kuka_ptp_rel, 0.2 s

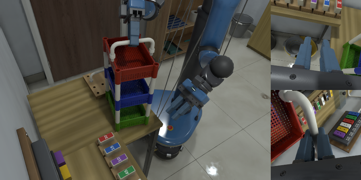R joints -43 43 98 17 -97 65, 513 274 1202, 28 66 -70, 11 70 71, 12. L joints 50 -4 127 33 -84 143, 442 462 1013, 76 7 -64, 9 -100 0, 21. Torso joints 716. Base. Camera 790 786 1582, -35 -60 -72, -89 45 6

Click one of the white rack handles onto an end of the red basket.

R: PTP_REL {A1 -2.03, A2 0.82, A3 -2.39, A4 -1.45, A5 1.88, A6 0.85}
R: GRIP(0.2)
L: PTP_REL {A1 -0.05, A2 -0.01, A3 0.04, A4 -0.04, A5 0.01, A6 0.04}
